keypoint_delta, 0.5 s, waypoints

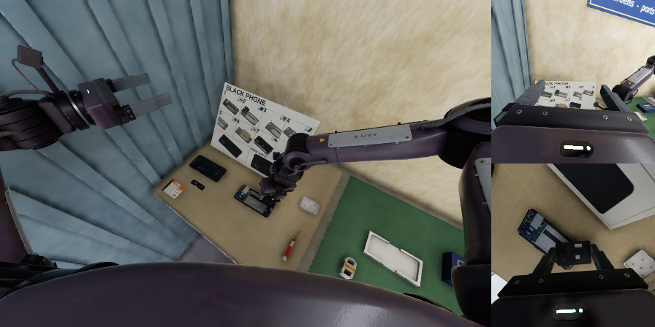R 96 614 294, -13 99 9, 97 11 20, 67. L -198 210 351, 78 7 63, 63 -7 -77, 110. Base. Head 5 54. Camera 1514, 0 81 59, 100 0 0

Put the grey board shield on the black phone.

R445500500508502470445487562 L500500500500500500500500500 B500500500 E501500
